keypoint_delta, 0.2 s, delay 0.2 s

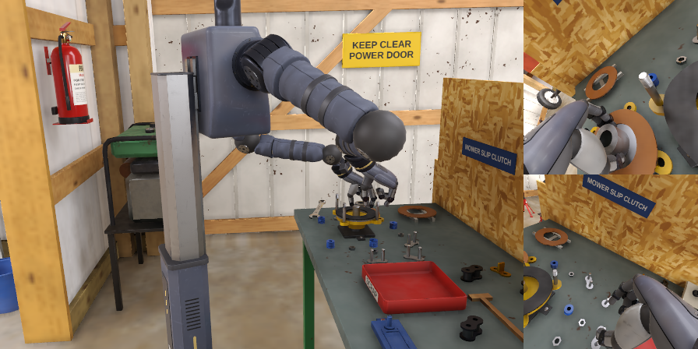R 309 386 1207, -6 97 25, 100 4 8, 26, tips 15 18 125, 15 75 125, 6 43 74, -10 40 66, -21 40 59. L 344 516 1562, 1 100 1, -100 1 -6, 38, tips 15 -20 124, 23 -72 125, 6 -73 125, -10 -43 56, -22 -42 51. Base. Camera 553, -1 24 97, 100 3 0

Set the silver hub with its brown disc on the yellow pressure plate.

R500500500t500500500i500500500m500500500r500500500l500500500 L499492499492500500508500501t500505500i500495500m500495500r500501500l500500500
